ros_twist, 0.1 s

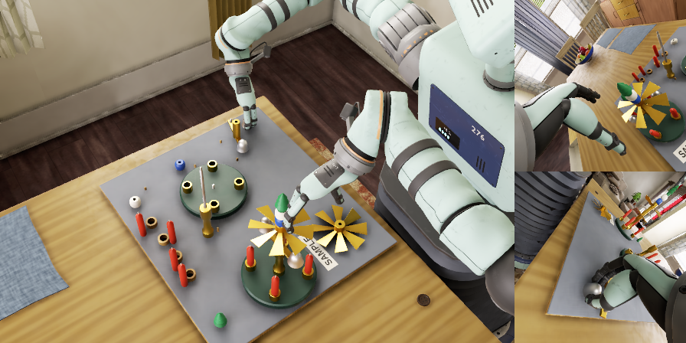R 343 -436 31, 0 0 -100, 34 94 0, 23, tips 13 18 104, 21 53 106, 5 56 105. L 467 16 273, 0 0 -100, -100 0 0, 81, tips 13 10 103, 18 -89 104, 3 -90 105. Camera 827 469 1049, -32 -56 -76, -87 49 0

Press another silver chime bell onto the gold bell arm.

right_twist: {linear: {x: 0.000, y: 0.000, z: 0.000}, angular: {x: 0.00, y: 0.00, z: 0.00}}
right_gripper: {position: 0.006}
right_thumb: {thumb_x: 0.009, thumb_y: 0.049, thumb_z: -0.011}
right_index: {index_x: 0.001, index_y: -0.011, index_z: 0.002}
right_middle: {middle_x: -0.005, middle_y: -0.021, middle_z: -0.011}
left_twist: {linear: {x: 0.000, y: 0.000, z: 0.000}, angular: {x: 0.00, y: 0.00, z: 0.00}}
left_gripper: {position: 0.081}
left_thumb: {thumb_x: 0.000, thumb_y: 0.000, thumb_z: 0.000}
left_index: {index_x: 0.000, index_y: 0.000, index_z: 0.000}
left_middle: {middle_x: 0.000, middle_y: 0.000, middle_z: 0.000}
